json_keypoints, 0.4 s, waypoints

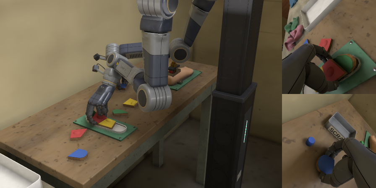R 491 -111 16, 0 0 -100, 23 -97 0, 43, tips 15 16 124, 24 74 125, 6 74 125, -10 40 65, -21 40 58. L 348 230 31, -1 1 -100, -6 -100 -1, 52, tips 14 -12 124, 24 -80 126, 7 -79 125, -10 -42 56, -22 -42 51. Base. Camera -420 1028 645, 52 -74 -42, -82 -57 -2
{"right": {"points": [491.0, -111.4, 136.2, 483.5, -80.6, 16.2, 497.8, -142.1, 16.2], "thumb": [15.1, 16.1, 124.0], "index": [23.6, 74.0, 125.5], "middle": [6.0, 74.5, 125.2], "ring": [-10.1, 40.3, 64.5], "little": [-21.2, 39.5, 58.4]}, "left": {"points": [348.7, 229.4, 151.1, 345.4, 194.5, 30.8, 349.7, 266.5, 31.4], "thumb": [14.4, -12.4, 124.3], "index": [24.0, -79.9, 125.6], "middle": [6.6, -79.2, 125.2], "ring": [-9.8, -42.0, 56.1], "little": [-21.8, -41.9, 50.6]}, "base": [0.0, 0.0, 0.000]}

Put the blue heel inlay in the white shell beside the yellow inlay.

{"right": {"points": [491.0, -111.1, 161.8, 485.3, -88.0, 41.8, 496.0, -134.2, 41.8], "thumb": [15.9, 27.8, 122.3], "index": [23.2, 68.6, 124.5], "middle": [6.0, 67.5, 124.1], "ring": [-10.1, 40.3, 60.2], "little": [-21.0, 39.7, 54.9]}, "left": {"points": [349.5, 230.1, 148.9, 346.3, 201.5, 28.9, 349.8, 258.7, 28.9], "thumb": [15.8, -25.1, 123.3], "index": [23.6, -74.6, 125.2], "middle": [6.4, -72.9, 124.5], "ring": [-10.8, -43.0, 56.1], "little": [-21.3, -41.6, 50.9]}, "base": [0.1, 0.0, 0.000]}
